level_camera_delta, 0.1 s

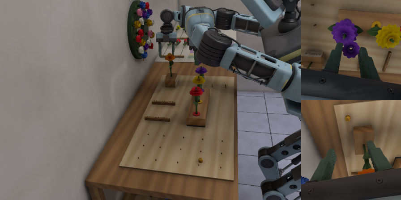R 31 586 1411, -8 98 -18, 99 6 -13, 58. L 167 520 1142, 0 100 0, -40 0 -92, 31. Base. Camera 1545, -5 53 85, 99 10 0

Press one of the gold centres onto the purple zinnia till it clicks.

R495554509496522498500 L500500500500500500499 B500500500
